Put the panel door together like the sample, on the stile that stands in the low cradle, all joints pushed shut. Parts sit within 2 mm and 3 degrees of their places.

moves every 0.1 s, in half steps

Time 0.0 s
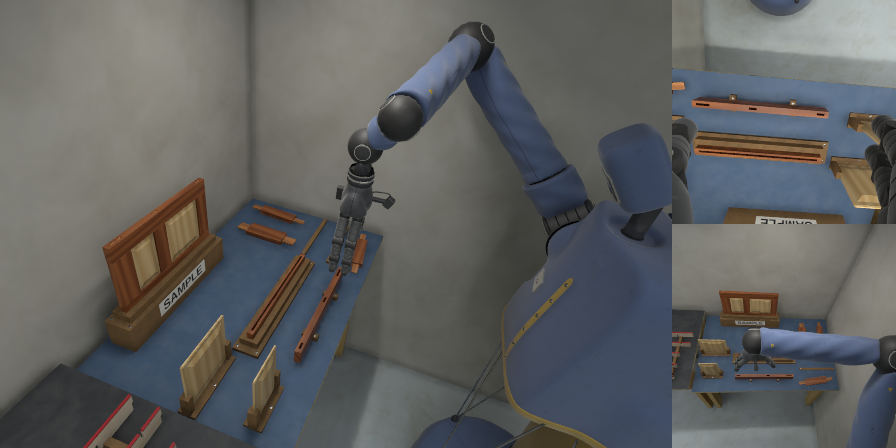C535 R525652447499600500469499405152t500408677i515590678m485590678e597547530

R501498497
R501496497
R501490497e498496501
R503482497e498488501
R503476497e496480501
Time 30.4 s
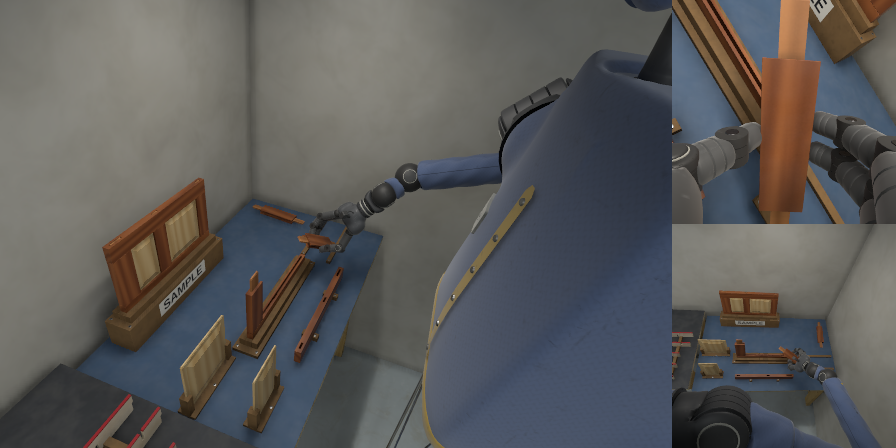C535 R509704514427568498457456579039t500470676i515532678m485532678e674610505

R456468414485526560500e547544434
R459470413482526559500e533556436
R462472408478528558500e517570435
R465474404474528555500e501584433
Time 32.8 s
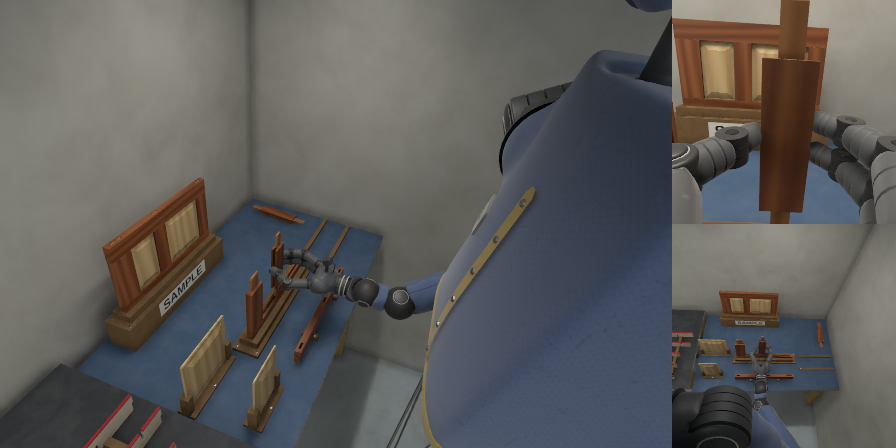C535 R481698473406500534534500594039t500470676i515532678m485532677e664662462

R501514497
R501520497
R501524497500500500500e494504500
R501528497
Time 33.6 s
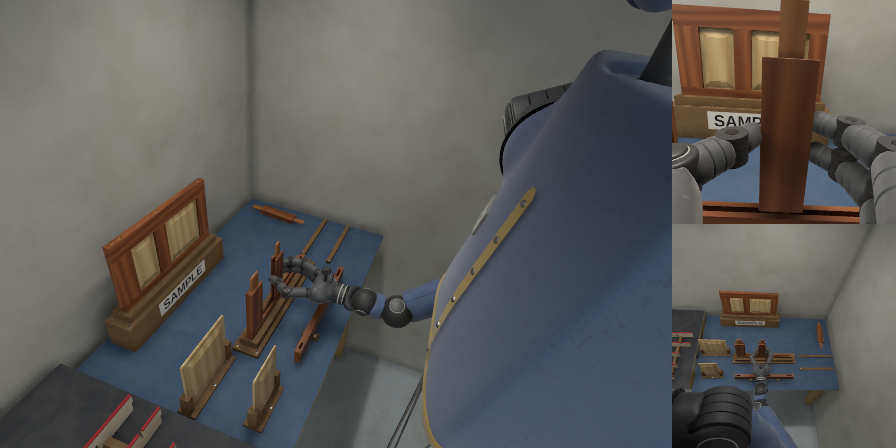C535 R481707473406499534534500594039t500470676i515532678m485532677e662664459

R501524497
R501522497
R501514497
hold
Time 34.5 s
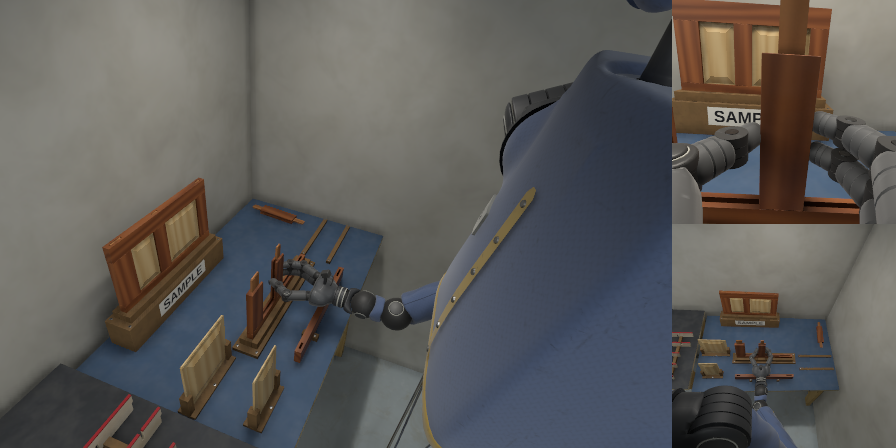C535 R481709473406499534534500594040t500470676i515532678m485532678e661665459

Rt500498500i500502500m500502500
Rt500497500i500503500m500503500
Rt500497500i500504500m500504500
Rt500492500i500507500m500507500
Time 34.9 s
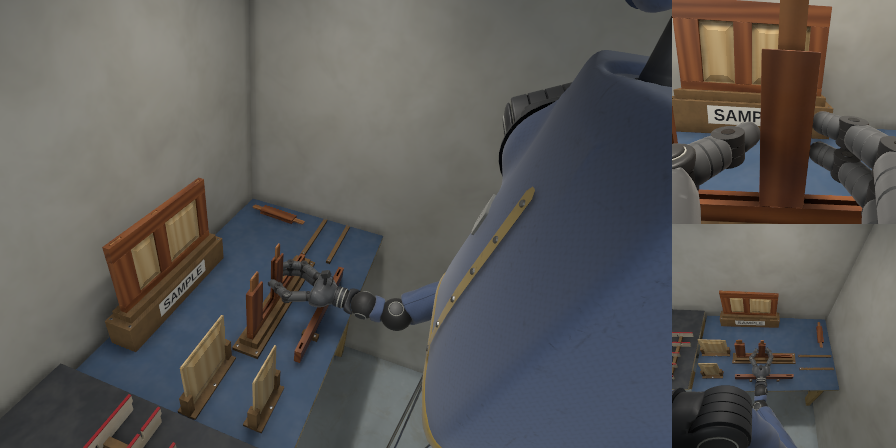C535 R481710473406500534534500594045t500467676i515535678m485535678e661665458

Ri500505500m500504500
hold
Rm500501500
Rt500499500
hold
R501496497
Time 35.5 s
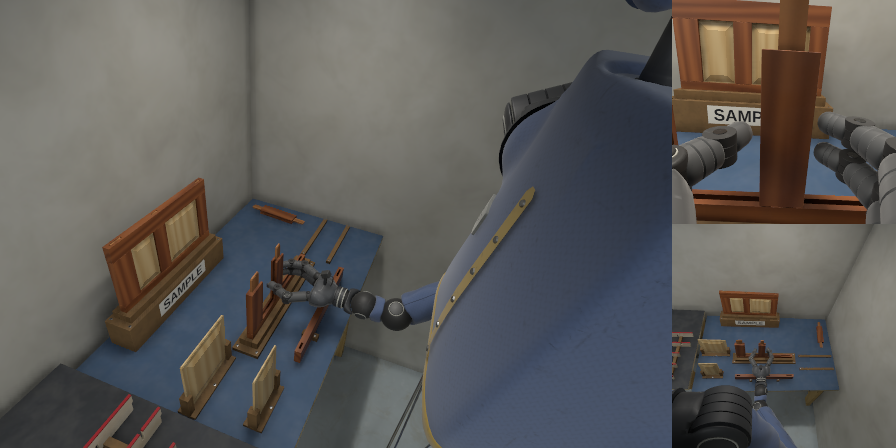C535 R481710473406500534534500594058t500459676i515540678m485540678e661665458

R507494495
R515494494
R532492488
R545490482e534478504
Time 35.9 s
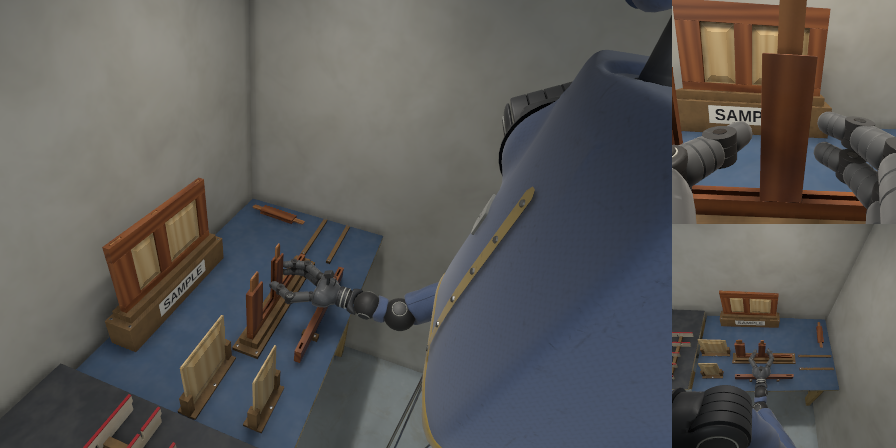C535 R483709473406500534534500594058t500459676i515540678m485540678e664664458

R535492484e526482505
hold
hold
hold
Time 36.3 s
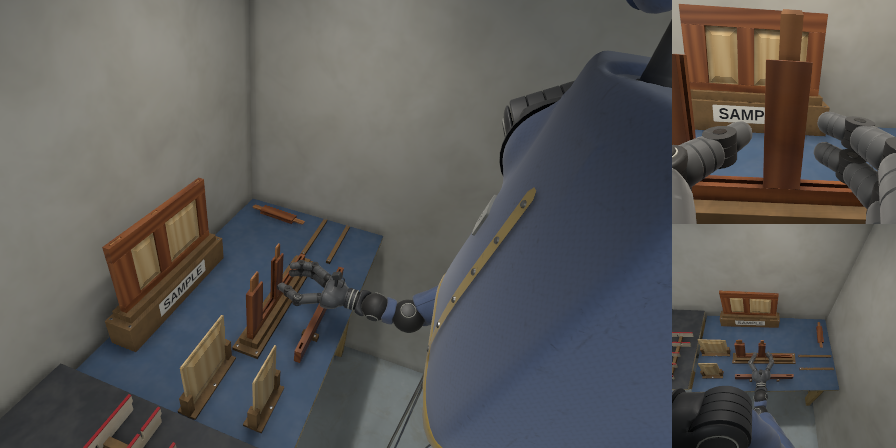C535 R489708470406500534534500594058t500459676i515540678m485540678e667662458

hold
hold
R500498496 B500499500
R500498494 B500498500
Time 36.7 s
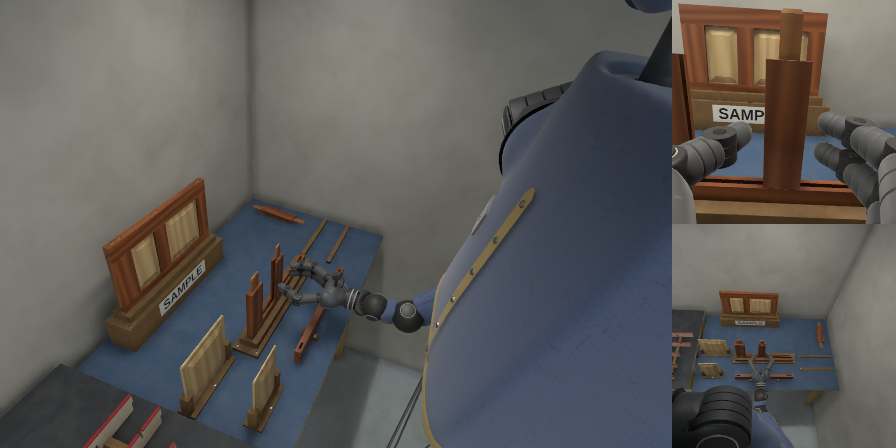C535 R489708470406500534534500594058t500459676i515540678m485540678e667662458

R496498491 B500496500
R495498487 B500494500
R493498483 B500492500
R495498481 B500490500
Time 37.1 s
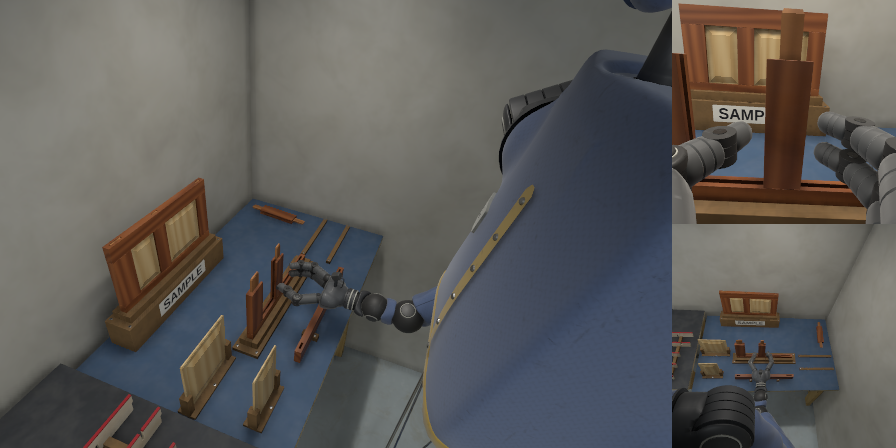C535 R489708470406500534534500594058t500459676i515540678m485540678e667663459

R494498479 B499489500
R492498475 B499488500
R491498471 B500487500
R490498469 B500485500
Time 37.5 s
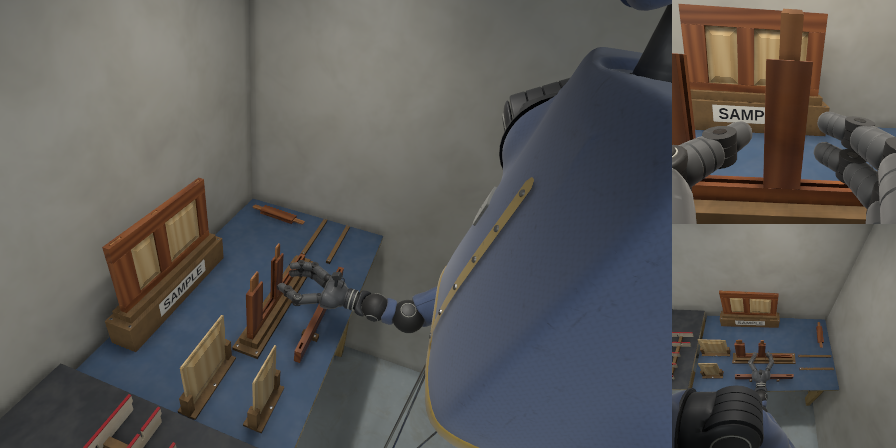C535 R489708470406500535535500594058t500459676i515540678m485540678e668665460

R488498470 B499484500
R488498470 B499484500
R489498468 B500484500
R489498468e489510489 B500483500
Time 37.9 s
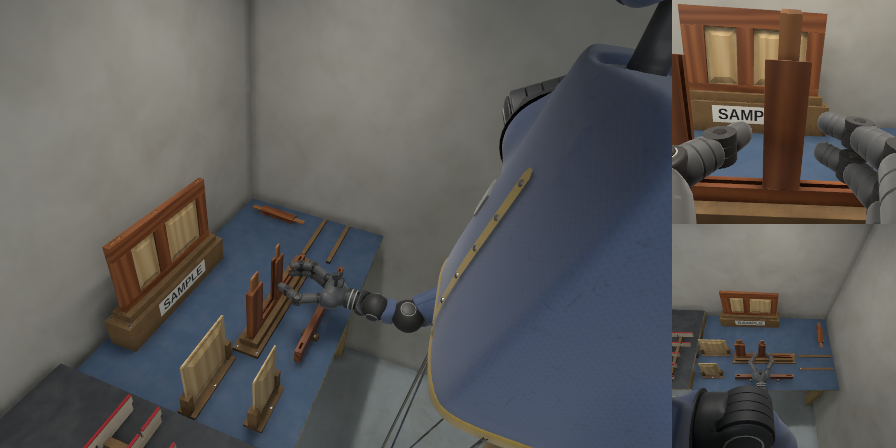C535 R489708470406499535535500594058t500459676i515540678m485540678e669668462

R489498466e490508491 B499483500
R489498468 B499483500
R489498468 B500483500
R489498468 B500484499
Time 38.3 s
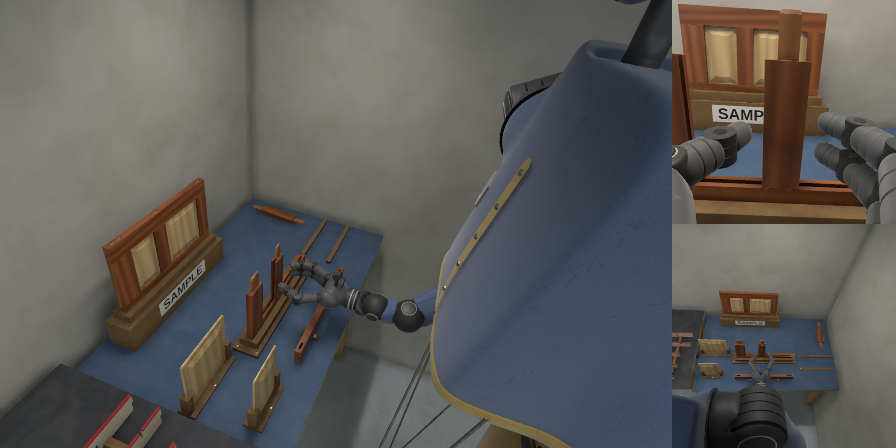C535 R489708471406500535535500594058t500459676i515540678m485540678e669670466

R488498470 B500484499
R491498471 B499485500
R492498473 B499486500
R492498475 B500488500
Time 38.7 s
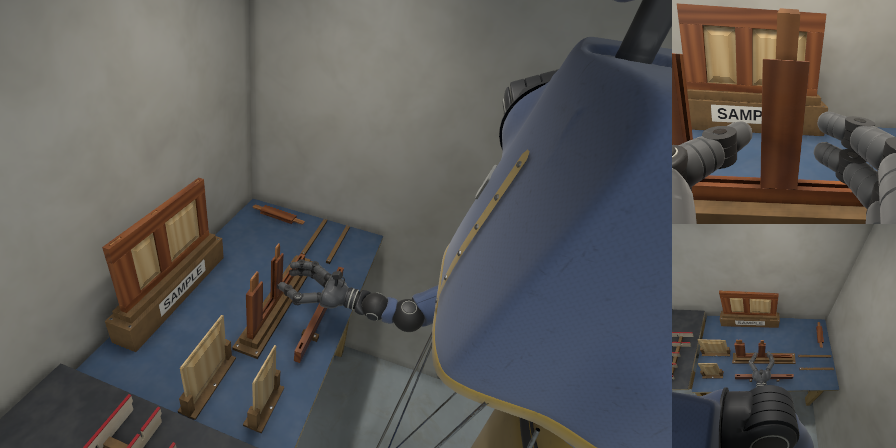C535 R489708471406500535535500594058t500459676i515540678m485540678e670673467

R493498477 B500489500
R492498480 B500490500
R495498483 B500491500
R497498486 B500493500
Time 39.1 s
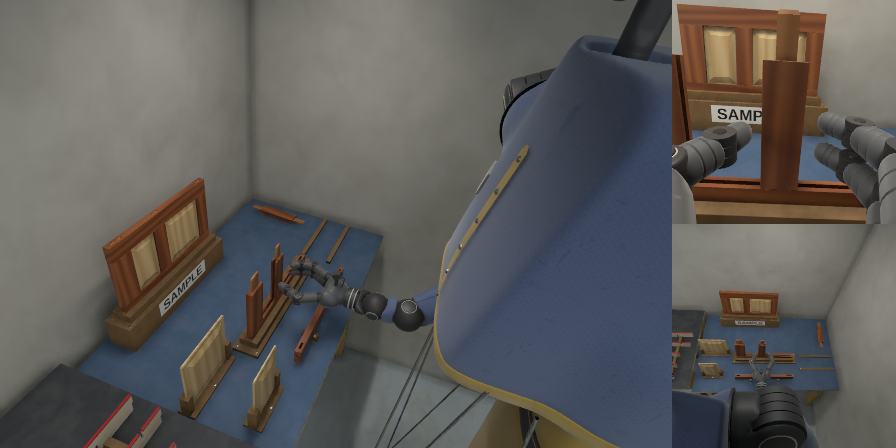C535 R489708471406500535535500594058t500459676i515540678m485540678e670674468

R498500490 B499495500
R497498493
hold
hold
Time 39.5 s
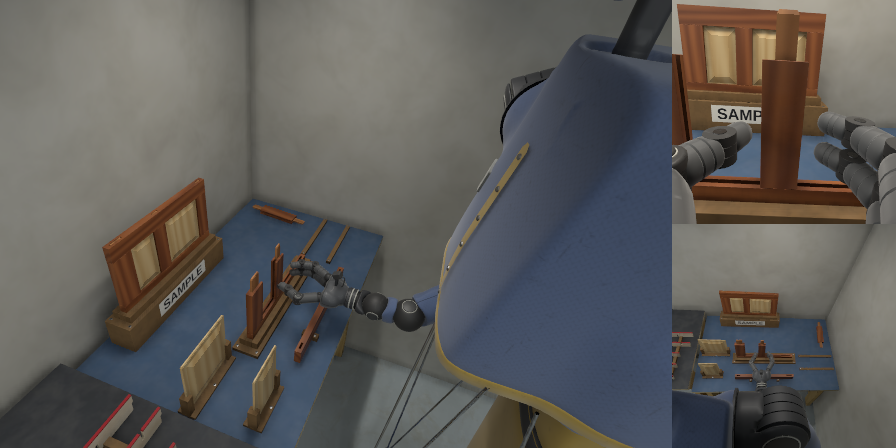C535 R489708471406500535535500594058t500459676i515540678m485540678e670675469

hold
hold
R533494528507502480500t500495500i500504500m500504500
R563490557515506462500
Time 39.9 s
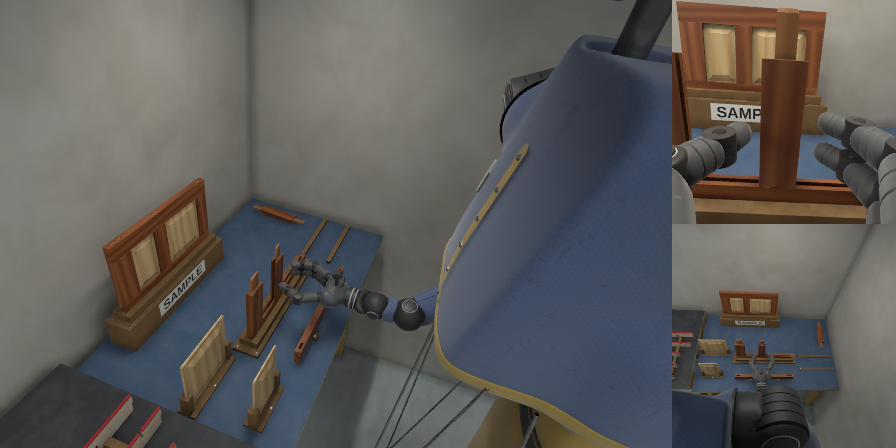C535 R491708473406504535535497594060t500458676i515541678m485541678e672673470

R568486585516512453500
R548490599510518455500e526470539
R526492610505524459500e498490529
R510496612501526463500
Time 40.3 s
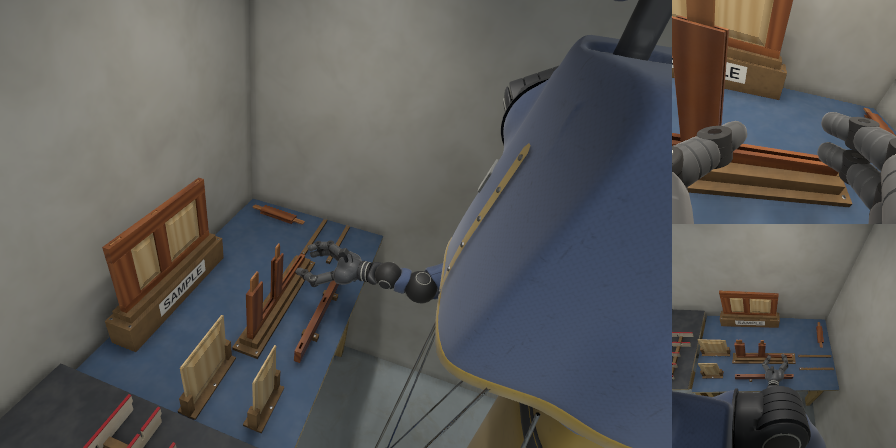C535 R502707493416529546541477588066t500455676i515544678m485544678e679666479

R497498617496528467500
R488500617492526469500e446524521
R480498618489526472500e432526534
R474500618487524473500e423524544
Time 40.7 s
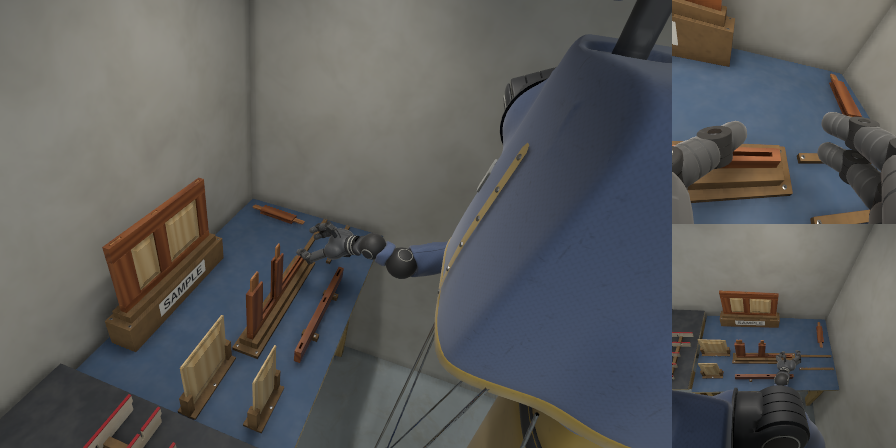C535 R501708518434548558550472582067t500454676i515544678m485544678e669669484

R468502616483522472500e418518549
R463500614481520473500e417514552
R462500605480518476500
R463500596480514478500
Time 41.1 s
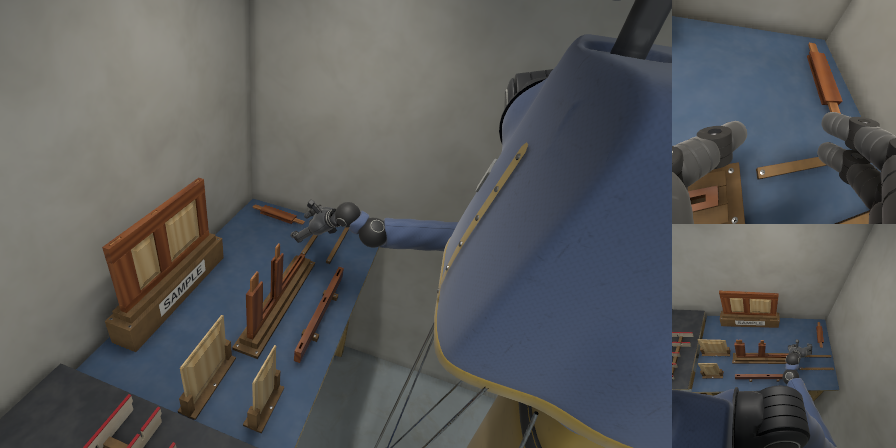C535 R494710542452566558557472577067t500454676i515544678m485544678e652673493

R466500589481510480500
R468500582481508480500
R469502579479506480500e348572399
R464502579480504482500e328554418
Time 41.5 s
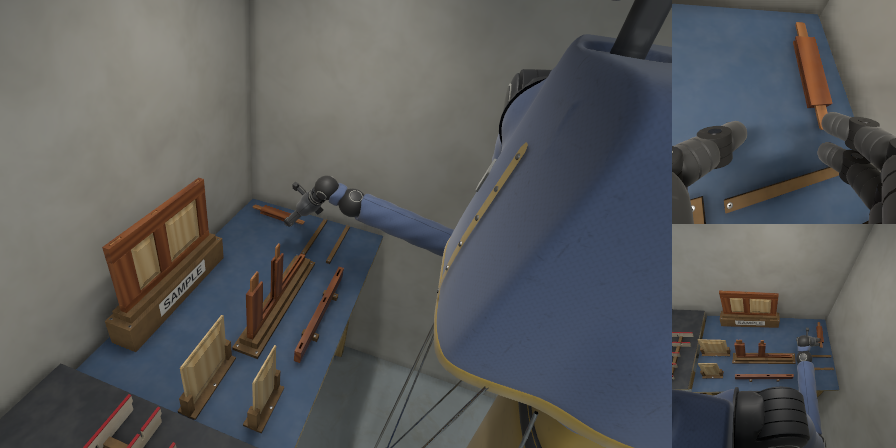C535 R488711559465578552558474577067t500454676i515544678m485544678e628686480

R464506579479502480500e320532447
R461506576477500481500e326510483
R461504576477498481500
R462504577477496481500
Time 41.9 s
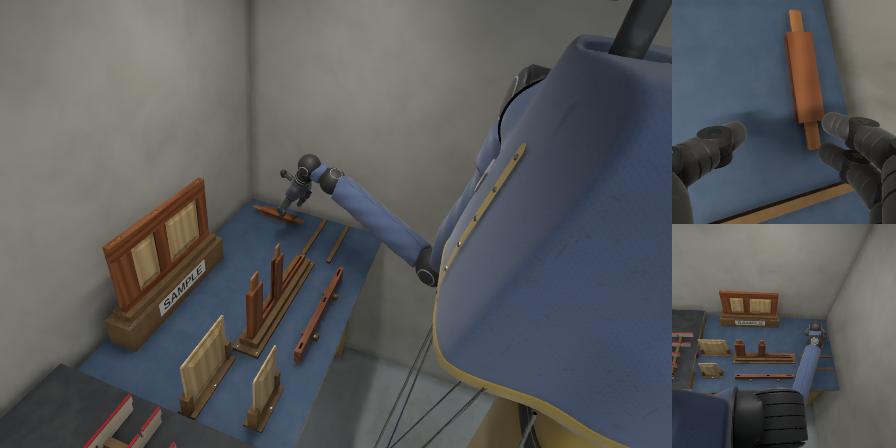C535 R480714577478590536555481581067t500454676i515544678m485544678e592689473

R460506578477494479500
R459506576477494479500
R460506572475492480500
R465508563476492482500
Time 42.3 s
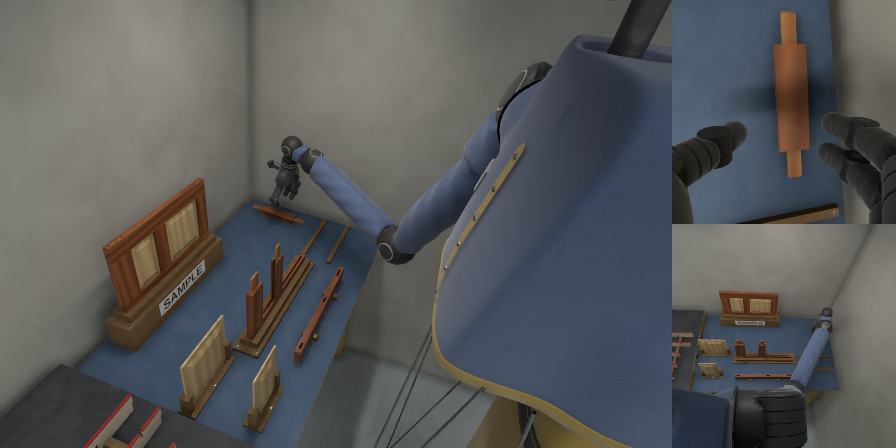C535 R472717592490598518549489587067t500454676i515544678m485544678e565679486

R472510550477490485500
R481510538482490488500
R485512523486492491500
R494508513489494494500
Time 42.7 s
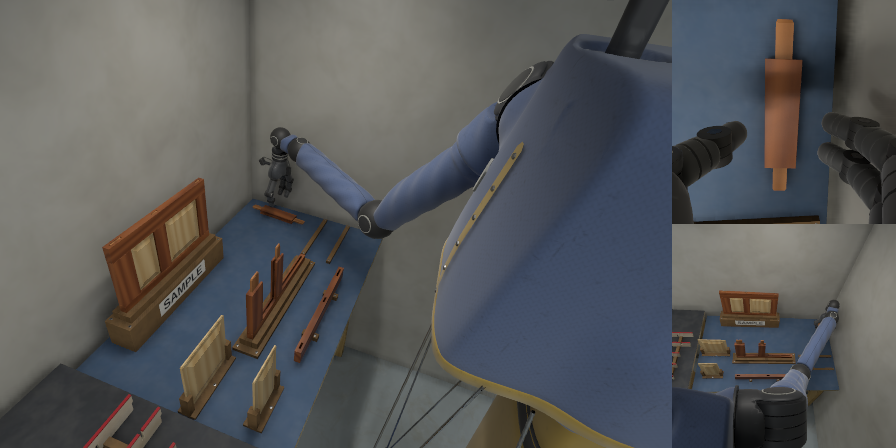C535 R467720601499600502542498591067t500454676i515544678m485544678e551667499

R499502503
hold
R501496497502500499500
hold
